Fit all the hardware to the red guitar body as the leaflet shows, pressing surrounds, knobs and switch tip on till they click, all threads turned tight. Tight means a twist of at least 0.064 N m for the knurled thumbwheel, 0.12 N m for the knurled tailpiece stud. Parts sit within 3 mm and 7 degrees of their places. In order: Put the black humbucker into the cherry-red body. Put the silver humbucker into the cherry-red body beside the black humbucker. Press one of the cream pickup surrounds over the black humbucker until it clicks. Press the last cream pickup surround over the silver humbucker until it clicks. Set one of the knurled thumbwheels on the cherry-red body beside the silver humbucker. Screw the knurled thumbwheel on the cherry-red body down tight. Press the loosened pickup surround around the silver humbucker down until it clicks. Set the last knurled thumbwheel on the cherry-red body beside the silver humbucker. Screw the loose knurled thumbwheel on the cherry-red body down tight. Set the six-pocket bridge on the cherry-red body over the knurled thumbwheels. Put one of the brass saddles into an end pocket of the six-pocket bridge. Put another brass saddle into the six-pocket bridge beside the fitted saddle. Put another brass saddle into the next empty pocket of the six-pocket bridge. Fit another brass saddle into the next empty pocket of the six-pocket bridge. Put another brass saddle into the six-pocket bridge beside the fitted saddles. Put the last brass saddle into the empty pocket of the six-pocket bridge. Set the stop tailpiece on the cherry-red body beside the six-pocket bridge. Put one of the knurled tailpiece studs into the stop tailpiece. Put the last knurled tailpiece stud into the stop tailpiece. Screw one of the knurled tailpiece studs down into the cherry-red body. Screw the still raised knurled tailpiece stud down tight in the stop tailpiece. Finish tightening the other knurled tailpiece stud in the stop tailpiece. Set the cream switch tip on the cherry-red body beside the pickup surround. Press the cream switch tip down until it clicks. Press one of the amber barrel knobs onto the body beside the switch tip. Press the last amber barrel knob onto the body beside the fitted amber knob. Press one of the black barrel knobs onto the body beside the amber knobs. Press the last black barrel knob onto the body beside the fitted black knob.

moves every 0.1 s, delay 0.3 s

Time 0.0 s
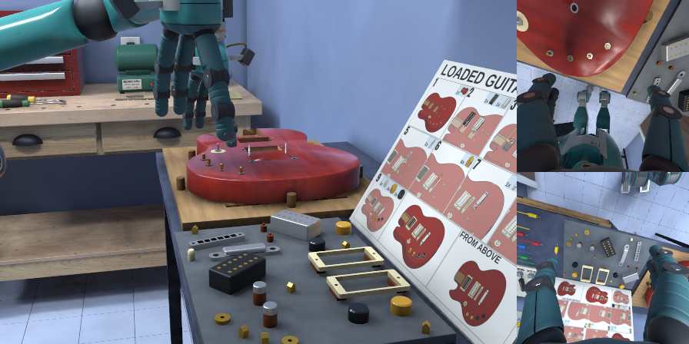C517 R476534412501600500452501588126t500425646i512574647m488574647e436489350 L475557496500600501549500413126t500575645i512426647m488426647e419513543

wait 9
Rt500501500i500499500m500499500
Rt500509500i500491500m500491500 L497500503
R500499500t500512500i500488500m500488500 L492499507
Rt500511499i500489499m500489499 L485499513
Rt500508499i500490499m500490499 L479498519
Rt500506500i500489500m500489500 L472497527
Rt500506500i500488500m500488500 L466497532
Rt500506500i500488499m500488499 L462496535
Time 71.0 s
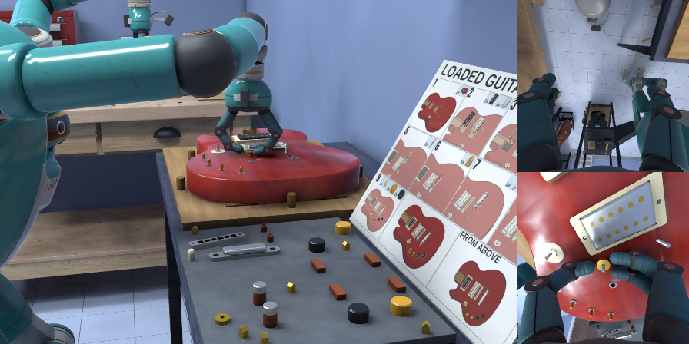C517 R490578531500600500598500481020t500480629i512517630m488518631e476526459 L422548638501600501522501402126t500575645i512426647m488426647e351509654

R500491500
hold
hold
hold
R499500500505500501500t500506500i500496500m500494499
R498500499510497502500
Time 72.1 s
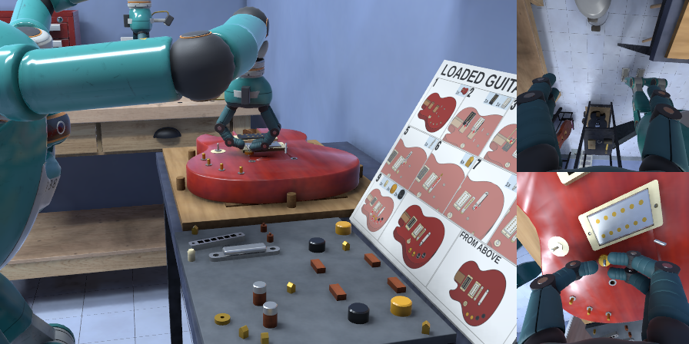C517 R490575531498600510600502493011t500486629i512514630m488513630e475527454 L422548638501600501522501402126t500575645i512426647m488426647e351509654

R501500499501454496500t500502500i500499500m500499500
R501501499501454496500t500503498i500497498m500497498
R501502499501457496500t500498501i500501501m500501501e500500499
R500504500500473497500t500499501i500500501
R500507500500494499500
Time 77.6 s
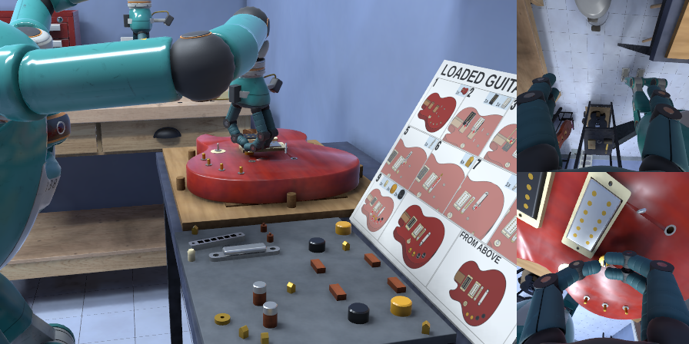C517 R490575532498599510579508439004t500489630i512510631m488510630e475527455 L422548638501600501522501402126t500575645i512426647m488426647e351509654

R501500498502441495500e500500498
R501500498501441495500
R501500499501441494500
R501500499501445495500
R500501499500466497500
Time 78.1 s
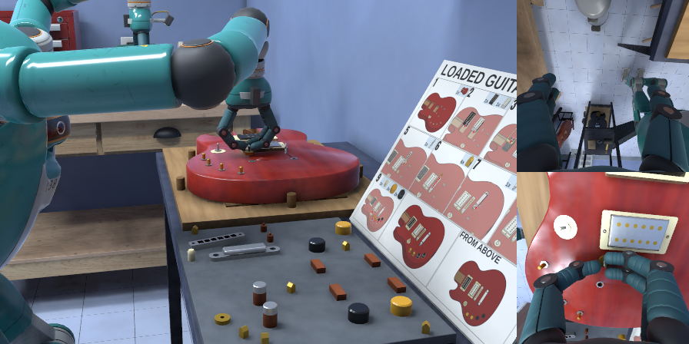C517 R490575531498599510590498543004t500489630i512510631m488510630e475529454 L422549638501600501522501402126t500575645i512426647m488426647e351510654

R500500500500488499500
hold
hold
R500505501
R500509501500504500500
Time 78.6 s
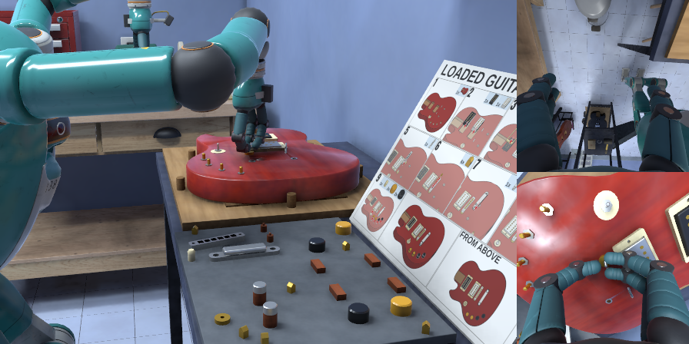C517 R490575531498599510537492593004t500489630i512510631m488510630e475530454 L422548638501600501522501402126t500575645i512426647m488426647e351510654

R500507500500524502500
R499505500499547504500
R499504501499557506500m500500501
R499504501499559506500e500498501
R499504501499560506500t500500501i500499499e500495501
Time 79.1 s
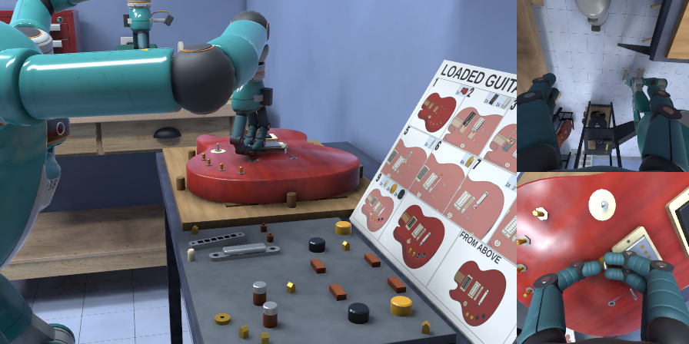C517 R490577531498599510550492586003t500490628i512509631m488510630e475531454 L422548638501600501522501402126t500575645i512426647m488426647e351510654

R499504501498560506500t500502499i500497498m500498499
R500504501499560506500t500504498i500495498m500497499
R500504501499560505500t500503498
R500503501499560505500t500502499
R500502502499559506500t500501500i500500501m500499501
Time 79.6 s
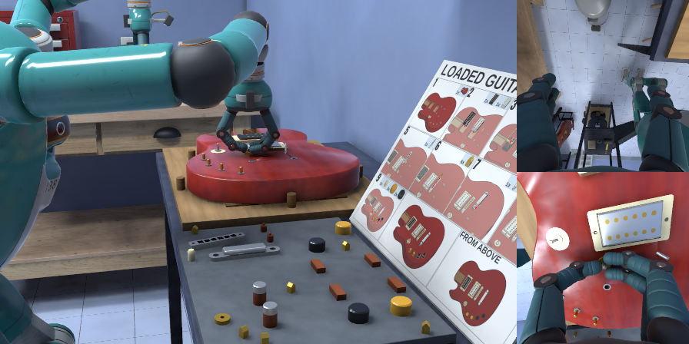C517 R490577531498599510600502496001t500490628i512508630m488509629e475529454 L422549638501600501522501402126t500575645i512426647m488426647e351510654

R501502501499559506500t500497502i500505502m500502503
R502502501499560506500t500496503i500506503e500495502
R502503500499560505500i500507503m500503503
R502503499499560505500i500506503m500503503
R501504499498560506500i500506503
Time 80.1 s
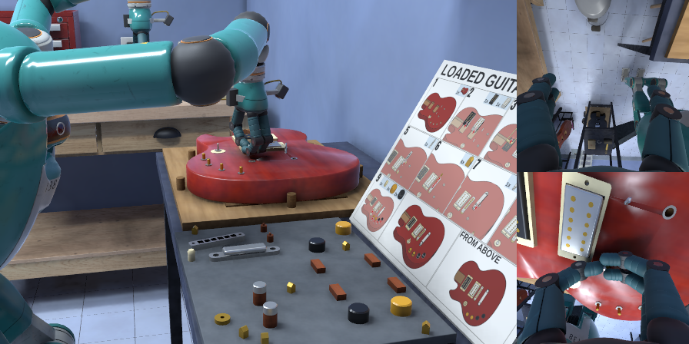C517 R490577532498599510541510409000t500492628i512505628m488508628e475528454 L422548638501600501522501402126t500575645i512426647m488426647e351510654

R501504499499560506500m500503503
R501504498499560506500e499495498
R500504498499560506500i500505504
R500504498498560506500t500498502
R500504498498560506500m500502502
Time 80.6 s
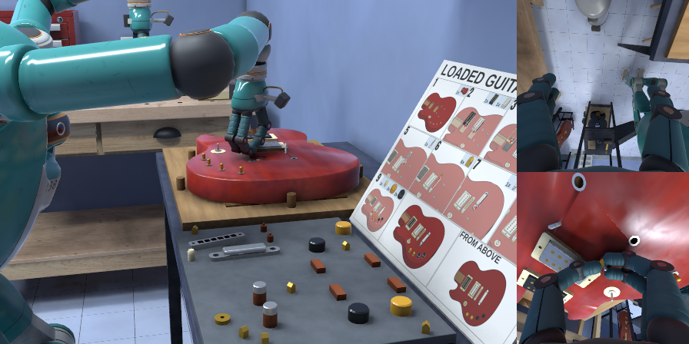C517 R491577532498599511436507423002t500490629i512509629m488509630e475526454 L422548638501600501522501402126t500575645i512426647m488426647e351510654

R499504498499560505500
R499505498499560505500
R499505498499559506500e499494499
R499505499499559506500
R498505499499560506500m500501501
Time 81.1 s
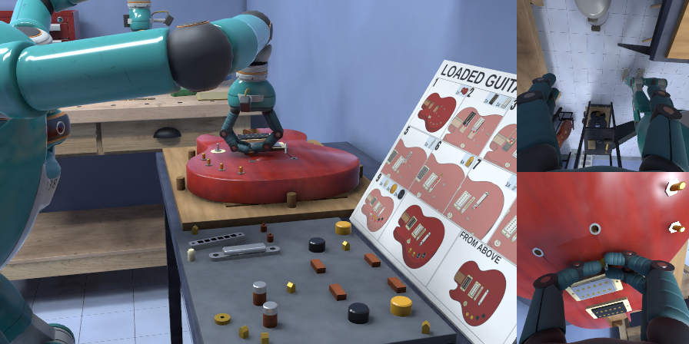C517 R491577531499599510403496523003t500489629i512510630m488510631e475523454 L422548638501600501522501402126t500575645i512426647m488426647e351509654

R498504499499556505500
R499500500499535504500
R500496500499509501500m500501500
R501496500500479498500
R501497500501454496500t500501500i500498499m500499499
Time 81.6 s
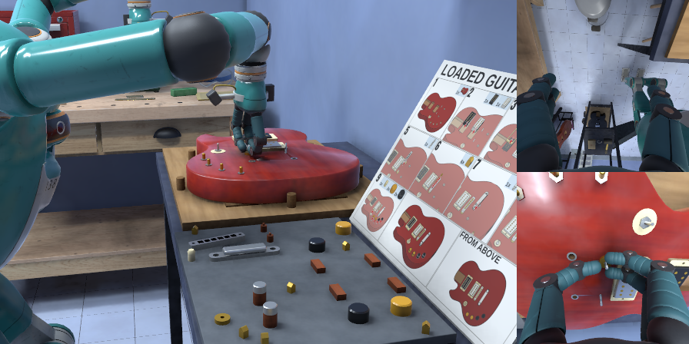C517 R491577531499599511475489596004t500489629i512511631m488510631e474520453 L422548638501600501522501402126t500575645i512426647m488426647e351509654

R501500501501443495500t500501499i500497498m500499499
R501500501501441495500i500497498
R501500501501441495500
R501500502501441495500i500499499
R500500502501441495500e501503503
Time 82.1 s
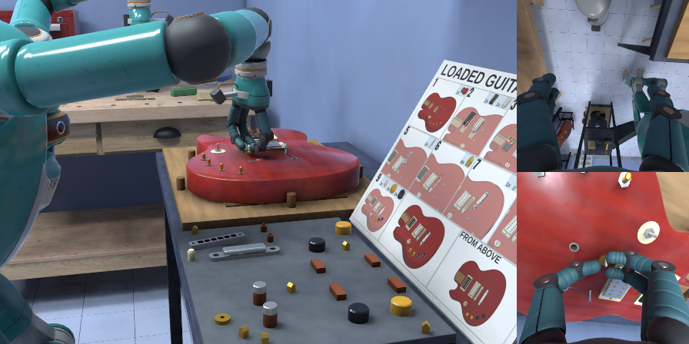C517 R491575531498599510434491575005t500489631i512512632m488510631e474521453 L422548638501600501522501402126t500575645i512426647m488426647e351509654

R500500502501441495500
R500500501501442494500i500499500
R499500501501441494500
R498500501501441495500
R498500501501441495500
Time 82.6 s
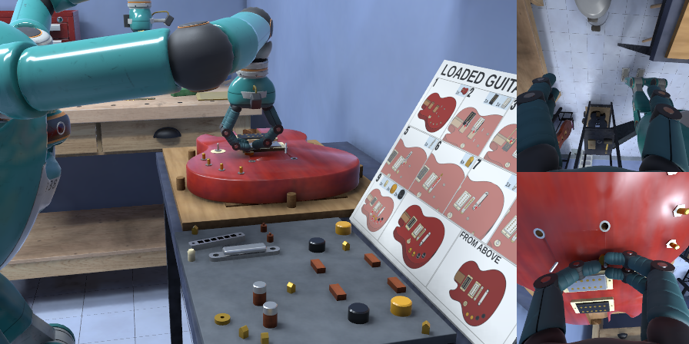C517 R491575532498599510403500474004t500489630i512510631m488510631e475524454 L422549638501600501522501402126t500575645i512426647m488426647e351510654

R499500501501441495500
R499500501501441495500e500501500
R498500500501441495500
R498500499501441495500
R499501499501441495500
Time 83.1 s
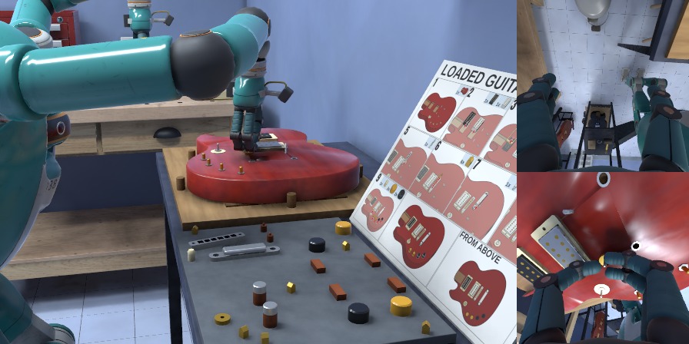C517 R491575532498599510480509403004t500489630i512509631m488510631e475527455 L422548638501600501522501402126t500575645i512426647m488426647e351509654

R499500499501441495500
R499500499501441495500
R499500499501441495500
R500500499501441495500
R500501498501441495500
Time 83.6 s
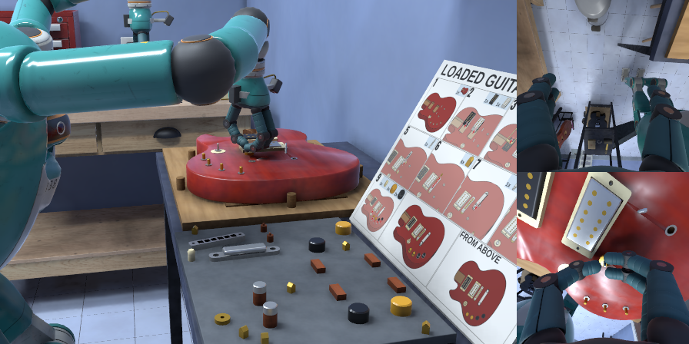C517 R490575532498599510579508439004t500489630i512509631m488510631e475528455 L422548638501600501522501402126t500575645i512426647m488426647e351509654

R500501498502442495500e500501498
R501500499502441495500
R501499499501441495500
R501500499501445495500
R501501500501466497500
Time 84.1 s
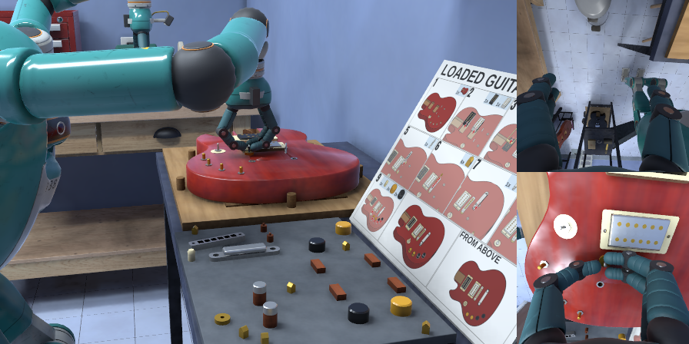C517 R490575531498599510590497543004t500489630i512509631m488510631e475530454 L422549638501600501522501402126t500575645i512426647m488426647e351510654

R500501500500488499500
R500500500
hold
R500501500500500500500
R500505500
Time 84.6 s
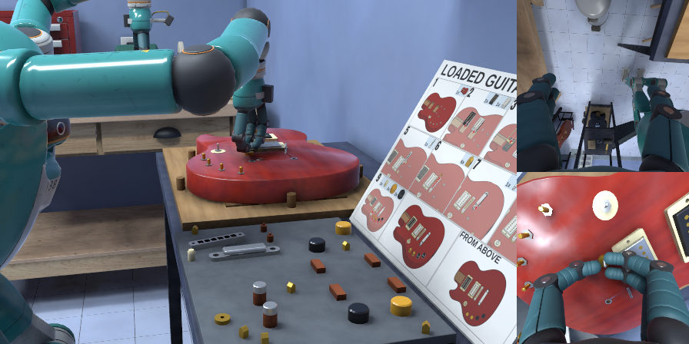C517 R490575531498599510537491593004t500489630i512509631m488510631e475531454 L422548638501600501522501402126t500575645i512426647m488426647e351510654

R500509500500504500500
R499507500499525502500
R499505500499547504500
R499505501499557506500e500497500
R499504501499559506500
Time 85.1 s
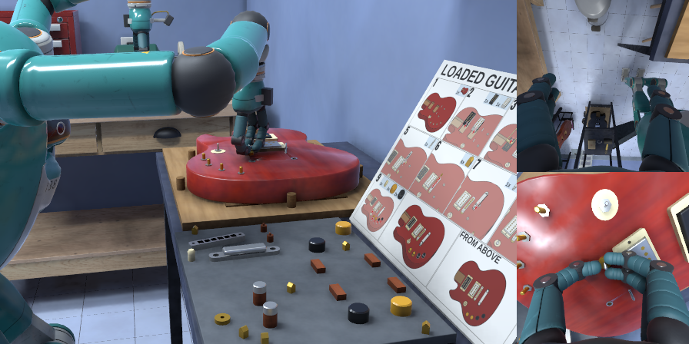C517 R490577531498599510543491590003t500490629i512509631m488510630e475532454 L422548638501600501522501402126t500575645i512426647m488426647e351510654

R499504501499559506500
R500504501499560506500
R500504502499560506500m500499502
R500504502498560506500t500500502
R500504501499560506500i500501500m500500502
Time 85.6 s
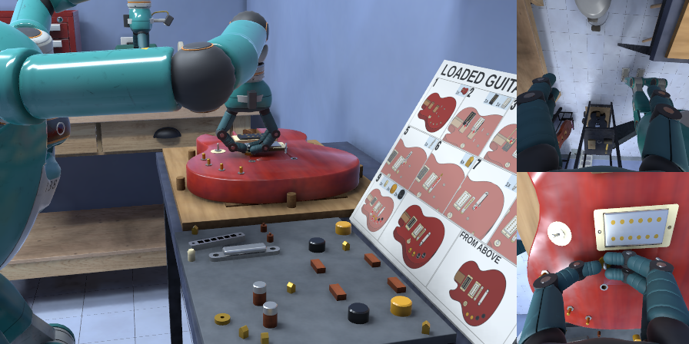C517 R490577531498599511600501507003t500490629i512509631m488510630e475531454 L422549638501600501522501402126t500575645i512426647m488426647e351510654

R501504501499560505500m500500502
R501504501499559505500e500496502
R501504501499559506500t500499501e500496502
R501505501499560506500m500500502e500498501
R502505500499560506500e500498500
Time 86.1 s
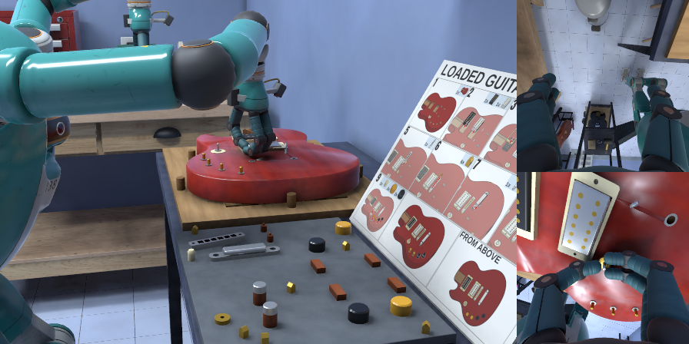C517 R490577532499599510551509414003t500490630i512509630m488509630e475530455 L422548638501600501522501402126t500575645i512426647m488426647e351510654

R502504500499560505500
R502504500499560505500m500501502
R501505499499560506500i500500501
R501505499499560506500
R501505499498560506500
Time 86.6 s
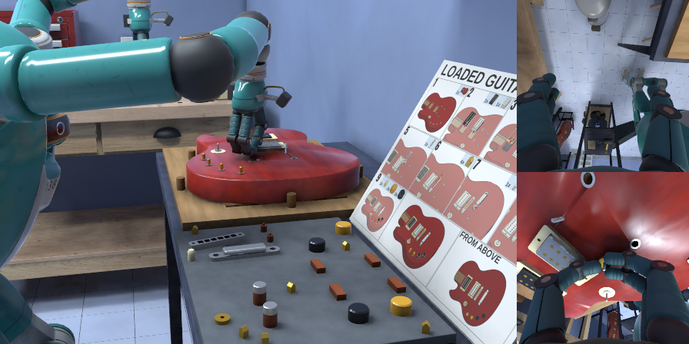C517 R491577532499599510445508417003t500490630i512509630m488509631e475527454 L421548638501600501522501402126t500575645i512426647m488426647e351510654

R501505499499560506500e499495498
R500505498499559505500i500501502m500501501
R500505498499560505500
R500505498499560506500
R499505498499560506500
